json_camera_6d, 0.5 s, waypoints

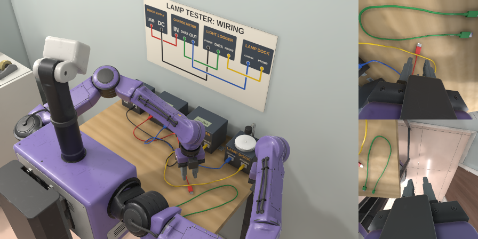R 259 244 1171, 0 76 65, 93 24 -29, 26. L 36 199 1352, -1 76 65, -97 16 -20, 30. Base. Camera 1104, 0 -76 -65
{"right": {"position": [0.259, 0.244, 1.171], "rotation": [0.377, -0.600, 0.705, 0.926, 0.243, -0.288], "gripper": 0.026}, "left": {"position": [0.036, 0.199, 1.352], "rotation": [0.256, 0.631, -0.732, -0.966, 0.158, -0.202], "gripper": 0.030}, "base": [0.000, 0.000, 0.000]}

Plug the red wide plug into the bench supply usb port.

{"right": {"position": [0.258, 0.243, 1.172], "rotation": [0.377, -0.600, 0.705, 0.926, 0.243, -0.288], "gripper": 0.026}, "left": {"position": [0.040, 0.206, 1.346], "rotation": [0.220, 0.631, -0.743, -0.975, 0.137, -0.173], "gripper": 0.030}, "base": [0.000, 0.000, 0.000]}
